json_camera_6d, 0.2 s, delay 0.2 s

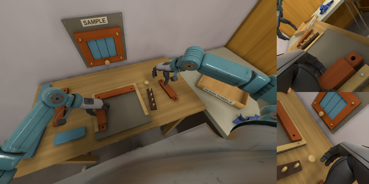R 124 -73 574, 0 57 82, -64 -63 44, 66, tips 15 6 124, 21 87 126, 4 87 125. L -206 111 541, 0 56 83, -95 26 -17, 43, tips 18 -17 124, 21 -75 126, 4 -75 125. Base. Camera 1403, 0 -57 -82
{"right": {"position": [0.124, -0.073, 0.574], "rotation": [-0.772, 0.524, -0.360, -0.636, -0.635, 0.439], "gripper": 0.066, "thumb": [0.015, 0.006, 0.124], "index": [0.021, 0.087, 0.126], "middle": [0.004, 0.087, 0.125]}, "left": {"position": [-0.206, 0.111, 0.541], "rotation": [0.312, 0.790, -0.529, -0.950, 0.260, -0.172], "gripper": 0.043, "thumb": [0.018, -0.017, 0.124], "index": [0.021, -0.075, 0.126], "middle": [0.004, -0.075, 0.125]}, "base": [0.000, 0.000, 0.000]}

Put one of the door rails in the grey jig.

{"right": {"position": [0.124, -0.073, 0.574], "rotation": [-0.772, 0.524, -0.360, -0.636, -0.635, 0.439], "gripper": 0.067, "thumb": [0.015, 0.006, 0.124], "index": [0.021, 0.088, 0.125], "middle": [0.004, 0.087, 0.125]}, "left": {"position": [-0.196, 0.135, 0.521], "rotation": [0.313, 0.789, -0.529, -0.950, 0.262, -0.172], "gripper": 0.060, "thumb": [0.016, -0.009, 0.124], "index": [0.021, -0.084, 0.126], "middle": [0.004, -0.084, 0.125]}, "base": [0.000, 0.000, 0.000]}
